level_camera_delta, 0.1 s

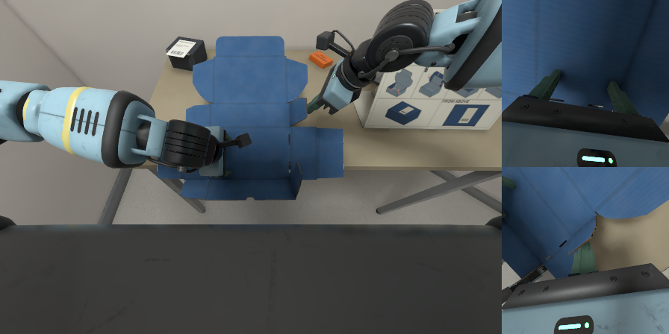R 159 321 351, -32 91 28, 44 -12 89, 0. L -70 417 260, 19 88 44, -1 45 -89, 89. Base. Head 0 62. Camera 444, 0 88 47, 100 0 0

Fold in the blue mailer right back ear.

R488495500495516491500 L500507503501500500501 B500500500 E500500
